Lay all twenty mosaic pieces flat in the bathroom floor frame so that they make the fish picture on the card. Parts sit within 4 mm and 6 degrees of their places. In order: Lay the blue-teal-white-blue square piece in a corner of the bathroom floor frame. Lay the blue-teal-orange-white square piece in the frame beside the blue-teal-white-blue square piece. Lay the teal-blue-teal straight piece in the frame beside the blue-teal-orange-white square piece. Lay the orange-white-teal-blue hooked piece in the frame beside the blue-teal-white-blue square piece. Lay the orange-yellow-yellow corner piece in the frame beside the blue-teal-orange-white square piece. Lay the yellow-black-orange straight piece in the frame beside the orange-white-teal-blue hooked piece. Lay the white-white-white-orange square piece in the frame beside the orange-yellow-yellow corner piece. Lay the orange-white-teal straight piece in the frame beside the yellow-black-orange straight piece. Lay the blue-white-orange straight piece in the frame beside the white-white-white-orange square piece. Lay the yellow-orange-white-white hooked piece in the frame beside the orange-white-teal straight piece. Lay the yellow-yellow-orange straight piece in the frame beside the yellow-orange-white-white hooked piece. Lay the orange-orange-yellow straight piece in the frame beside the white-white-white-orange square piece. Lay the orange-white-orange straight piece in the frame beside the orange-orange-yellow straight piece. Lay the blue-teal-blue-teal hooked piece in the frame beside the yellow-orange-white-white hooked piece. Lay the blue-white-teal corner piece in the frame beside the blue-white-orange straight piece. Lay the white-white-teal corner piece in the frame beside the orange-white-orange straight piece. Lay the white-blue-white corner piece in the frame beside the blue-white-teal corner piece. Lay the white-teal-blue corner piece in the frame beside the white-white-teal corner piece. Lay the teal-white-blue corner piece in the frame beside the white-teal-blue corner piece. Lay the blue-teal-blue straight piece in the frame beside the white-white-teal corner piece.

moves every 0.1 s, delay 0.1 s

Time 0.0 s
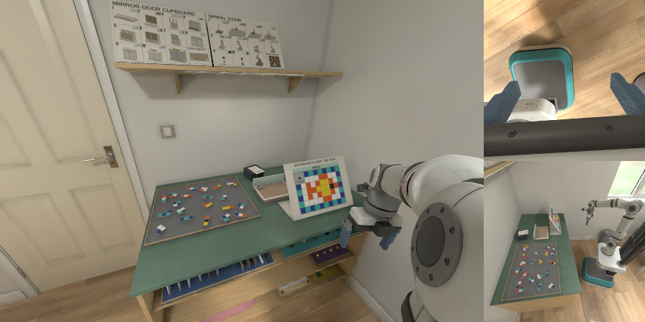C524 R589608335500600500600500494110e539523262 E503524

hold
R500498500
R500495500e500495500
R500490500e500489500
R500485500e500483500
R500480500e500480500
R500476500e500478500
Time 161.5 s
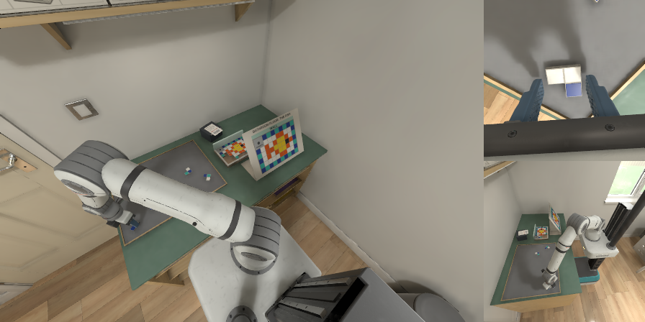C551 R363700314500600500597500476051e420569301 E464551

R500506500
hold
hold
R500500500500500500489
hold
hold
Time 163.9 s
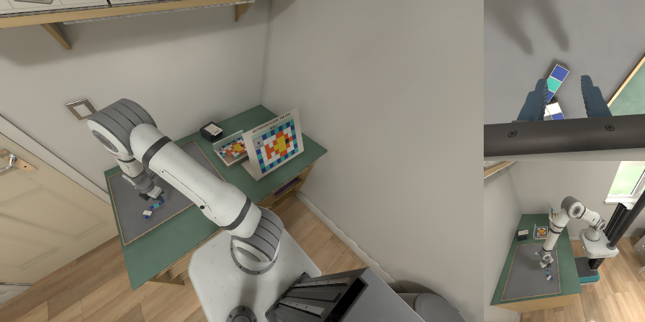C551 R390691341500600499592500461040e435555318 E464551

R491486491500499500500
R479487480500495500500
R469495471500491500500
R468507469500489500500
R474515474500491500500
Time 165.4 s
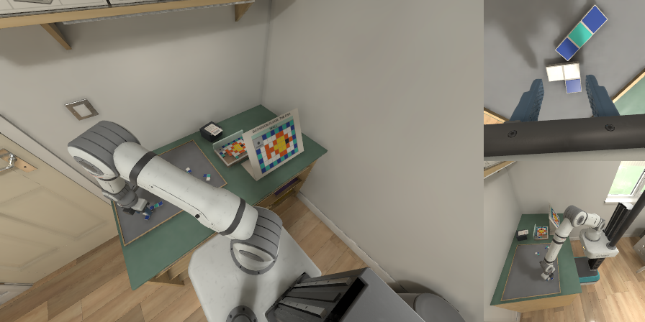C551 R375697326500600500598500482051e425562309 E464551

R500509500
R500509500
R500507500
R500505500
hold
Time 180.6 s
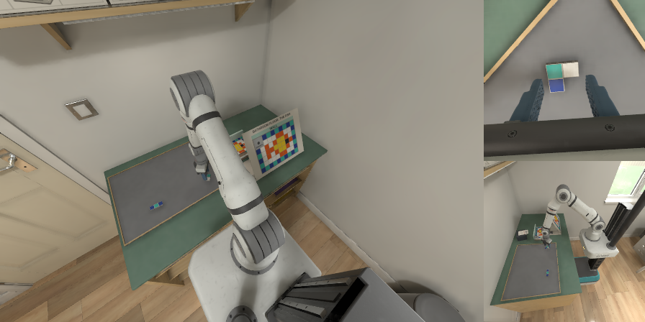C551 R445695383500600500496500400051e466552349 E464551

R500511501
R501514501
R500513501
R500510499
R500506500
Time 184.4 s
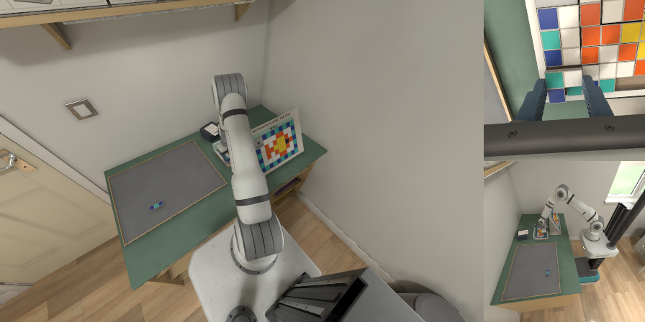C551 R476694414500600500581500559043e488559363 E464551

R500504500
R500503499
R501503499
R501504500
R500504500
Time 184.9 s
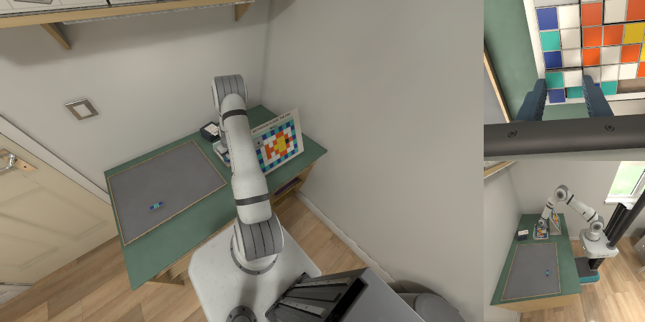C551 R476696414500600500581500559043e488561364 E464551

hold
R500500500
R500500500500499501500
hold
R500500500500500500500
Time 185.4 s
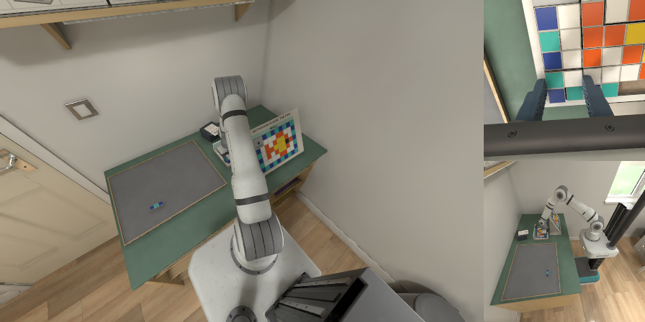C551 R476697414500600500580500560043e488561364 E464551

hold
hold
R500500500500500500510
R500500500500500500504
hold
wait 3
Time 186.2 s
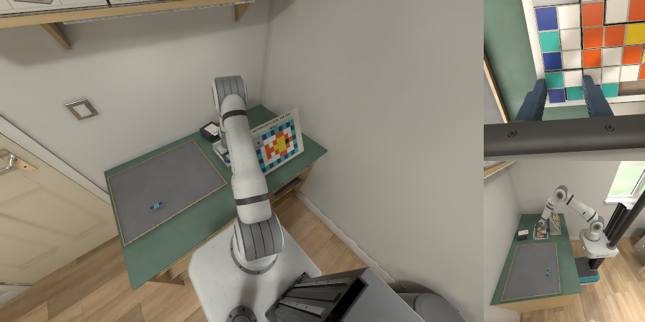C551 R476697414500600500580500559043e488561364 E464551

hold
hold
R499489499
R494478495500500500526
R480472483499500500500
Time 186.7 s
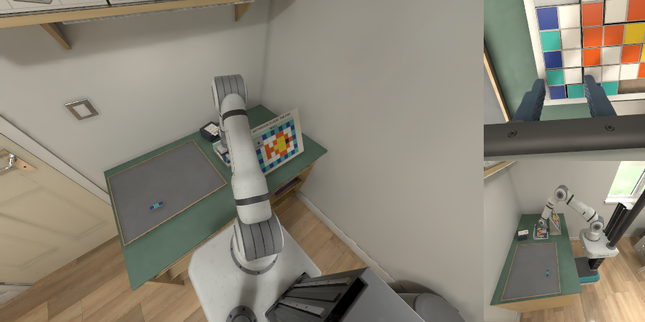C551 R475693413500600500580500559047e488558362 E464551

R465475470498501499500
R454484462497501498500
R450492458497501498500
R448498456496501498500
R447499456496502497500
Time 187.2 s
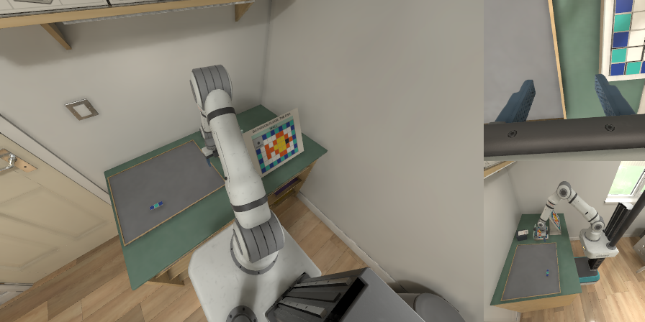C551 R453686395503600496581500558073e474550351 E464551

R447500456496502497500
R447500456496502498500
R448500456496502498500
R448500456496502498500
R447500456496501498500
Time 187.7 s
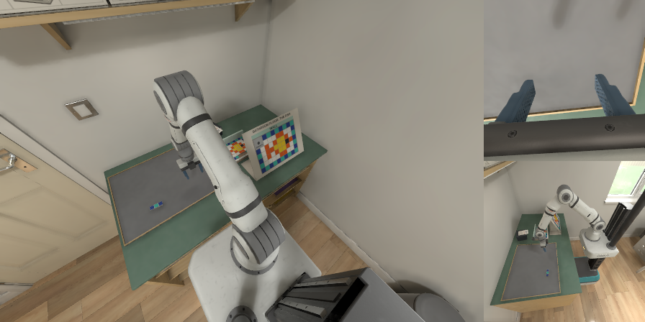C551 R426686372508599489583499555073e456551340 E464551

R447500456496501498500
R447500456496502498500
R447500456496502498500
R447501457496502499500
R449504458496501499500
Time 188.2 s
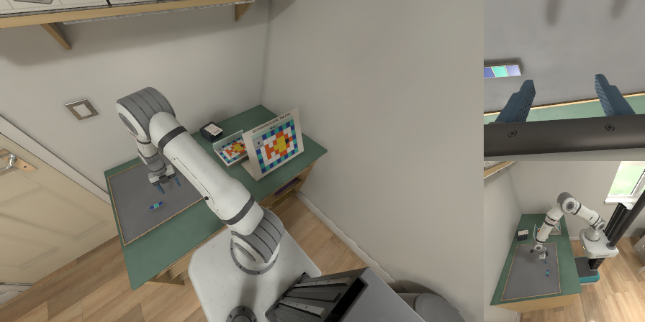C551 R399686350512598483585499553073e440556328 E464551

R456511464497501499500
R465516471
R479519483499501500500
R490518492
R498512498
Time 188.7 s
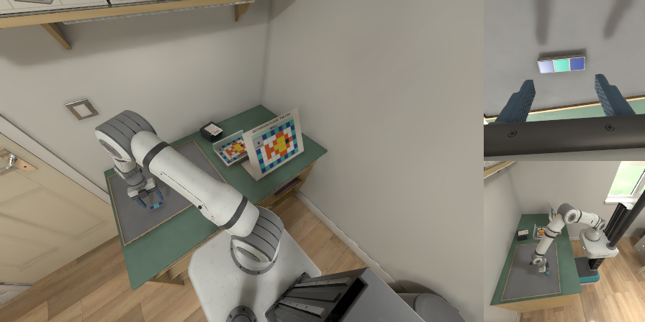C551 R384693338513597480586499552073e429565322 E464551

R499504500499500501500
hold
hold
R501505500
R502511500
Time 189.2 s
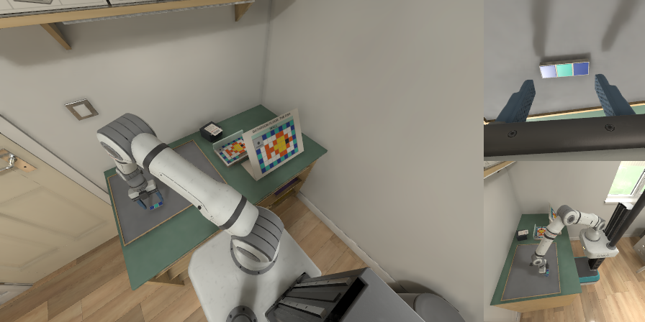C551 R384695337512597479586500552073e429567322 E464551

R501514500
R500513500
R500509500
R501506500
hold
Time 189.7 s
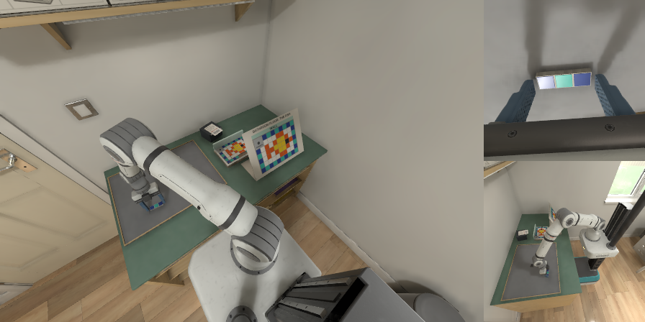C551 R384701338512597479586500552073e427570323 E464551

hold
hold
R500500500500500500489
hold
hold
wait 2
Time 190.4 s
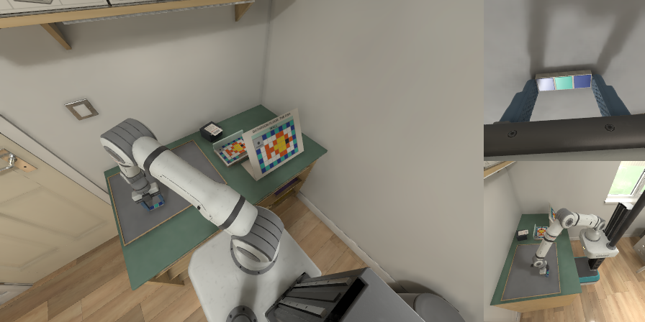C551 R384701338512597479586500552065e427571323 E464551

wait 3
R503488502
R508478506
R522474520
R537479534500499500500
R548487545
